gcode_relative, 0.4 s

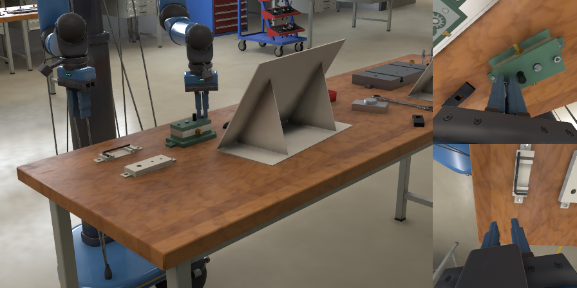R 401 -341 132, 0 0 -100, 97 23 0, 24. L 497 2 72, 0 0 -100, -64 -77 0, 8. Base. Camera 1734 -1095 571, -69 64 -34, 69 73 -3

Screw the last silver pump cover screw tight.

T2 G91 G1 X0.5 Y-0.7 Z0.0 A0.0 B0.0 C-41.3 S0.0
